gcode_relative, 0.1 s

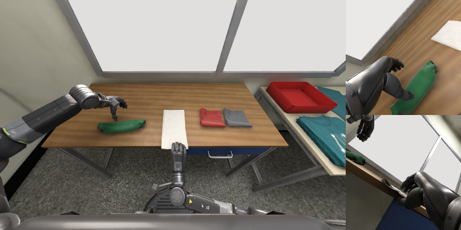R 353 -10 845, 88 -1 -47, 47 0 88, 23, tips 15 28 125, 21 66 125, 4 65 126, -13 65 122, -27 69 110. L 502 290 971, 0 0 -100, -98 21 0, 83, tips 15 2 125, 21 -96 126, 4 -95 125, -12 -96 122, -28 -97 106. Base. Head 0 49. Camera 72 2 1445, 66 0 -75, 0 -100 0

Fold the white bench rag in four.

T1 G91 G1 X0.5 Y0.0 Z3.0 A0.0 B0.0 C0.0 S13.4
T1 M100 (thumb) 0.0 1.8 0.0
T1 M100 (middle) 0.0 -1.5 0.0
T1 M100 (ring) 0.0 -2.0 0.0
T1 M100 (little) 0.2 -1.8 0.0
T2 G91 G1 X0.0 Y0.0 Z0.0 A0.0 B0.0 C0.0 S83.3
